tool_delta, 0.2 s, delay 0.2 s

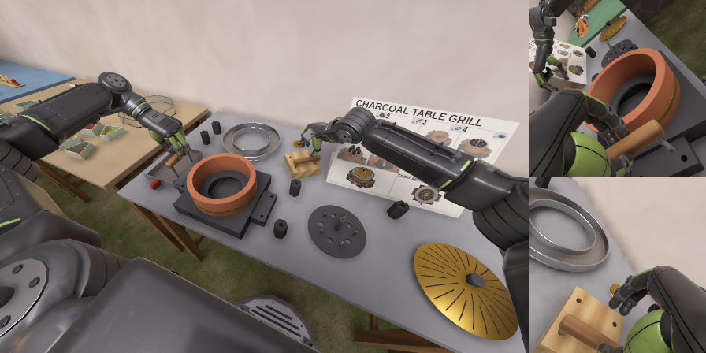R 155 397 482, -5 98 17, -26 -17 95, 40, tips 15 19 124, 24 74 125, 6 74 125, -10 40 66, -22 39 60. L -277 372 430, 16 98 -6, -93 17 33, 13, tips 15 -34 124, 24 -61 125, 6 -61 124, -10 -43 56, -22 -42 51. Base. Head 23 48. Camera 519, 0 75 67, 100 0 0

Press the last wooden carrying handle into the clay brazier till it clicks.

R500500500500500500501t500500500i500500500m500500500r500500501l501500499 L500504521500500502487t502474489i498512495m499510495r500500500l500500500 B500500500 E499500
